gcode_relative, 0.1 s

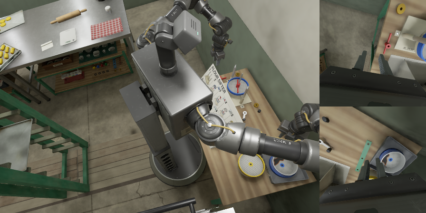R 476 -390 152, 0 0 -100, 40 -92 0, 19. L 511 229 133, 0 0 -100, -26 -97 0, 36. Base. Camera -109 -432 1154, 10 48 -87, 87 -46 -15

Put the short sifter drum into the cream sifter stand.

T1 G91 G1 X-3.9 Y-22.5 Z-7.6 A0.1 B0.1 C-1.4 S18.7
